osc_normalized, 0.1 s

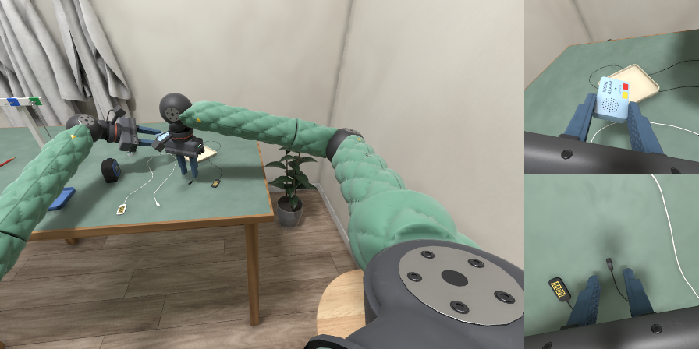R 749 -316 41, 0 0 -100, 88 48 0, 31. L 933 -301 103, -11 -91 -39, -81 31 -50, 39. Camera 129 -65 457, 61 -56 -56, -68 -73 0

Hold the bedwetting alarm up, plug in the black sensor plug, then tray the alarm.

[0.002, 0.000, -0.026, 0.000, 0.000, 0.000, 0.60, 0.000, 0.000, 0.000, 0.000, 0.000, 0.000, 0.47]
